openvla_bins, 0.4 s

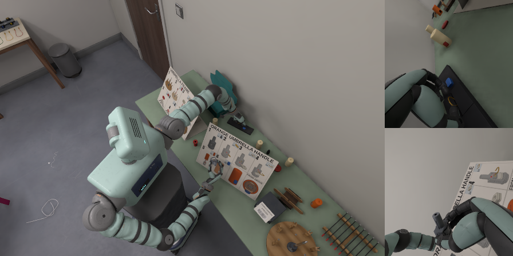R 115 179 1220, -16 -99 4, 99 -15 6, 21, tips 13 21 105, 18 54 105, 3 55 105. L 324 -28 1612, 15 42 90, -81 -46 35, 16, tips 14 -19 90, 14 -59 92, 6 -37 62. Base. Camera 1382, -5 -54 -84

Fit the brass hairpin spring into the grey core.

128 128 128 128 128 128 19 127 128 128 128 128 128 128 128 128 129 130 132 130 129 128 51 128 128 128 128 128 128 128 128 128 128 128 128
